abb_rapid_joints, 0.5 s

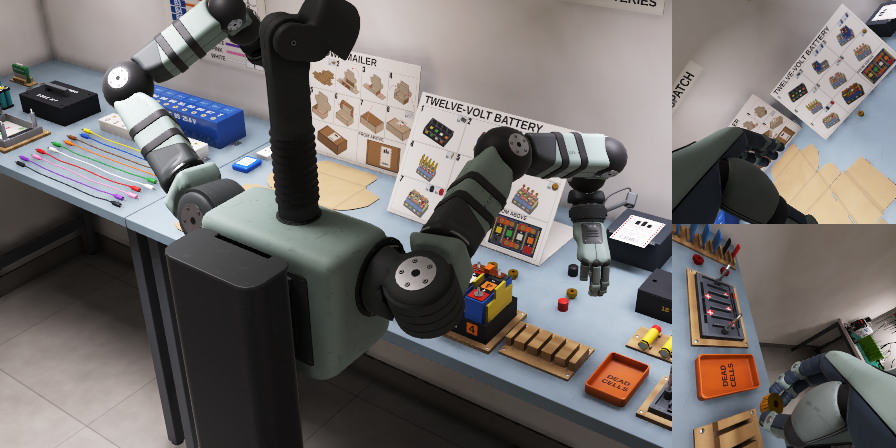R joints 113 -11 -42 60 -77 -77 -161, 497 -291 159, 0 0 -100, -82 -57 0, 14, tips 13 27 104, 20 54 105, 5 53 105, -9 36 47. L joints 170 60 50 103 84 -19 -53, 434 358 401, 0 0 -100, -100 0 0, 81, tips 13 10 103, 18 -89 104, 3 -89 105, -11 -90 102. Torso joints 740. Base. Camera -809 -822 1087, 65 57 -50, 63 -77 -6
T_ROB_R: MoveAbsJ [113.4,-11.1,-42.4,60.3,-76.9,-77.0,-161.3], vmax, fine, tool0;
T_ROB_R: g_MoveTo 14.1;
T_ROB_R: Set_thumb [12.5,26.5,104.0];
T_ROB_R: Set_index [19.8,53.8,105.0];
T_ROB_R: Set_middle [5.1,52.7,105.0];
T_ROB_R: Set_ring [-9.1,35.9,47.0];
T_ROB_L: MoveAbsJ [170.0,60.0,50.2,103.1,84.5,-19.2,-53.1], vmax, fine, tool0;
T_ROB_L: g_MoveTo 80.6;
T_ROB_L: Set_thumb [12.6,10.3,103.3];
T_ROB_L: Set_index [17.7,-89.0,104.3];
T_ROB_L: Set_middle [3.4,-89.5,105.3];
T_ROB_L: Set_ring [-10.5,-90.1,102.1];
Set_torso [740.0];
Set_base [0.0,0.0,0.0];

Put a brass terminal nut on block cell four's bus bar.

T_ROB_R: MoveAbsJ [113.4,-11.1,-42.6,60.3,-77.0,-76.9,-161.4], vmax, fine, tool0;
T_ROB_R: g_MoveTo 0.1;
T_ROB_R: Set_thumb [13.1,39.4,100.1];
T_ROB_R: Set_index [18.8,46.9,103.0];
T_ROB_R: Set_middle [4.9,46.6,102.7];
T_ROB_R: Set_ring [-9.1,35.9,46.9];
T_ROB_L: MoveAbsJ [170.1,59.9,50.3,103.2,84.5,-19.3,-53.0], vmax, fine, tool0;
Set_base [7.5,124.4,0.1];
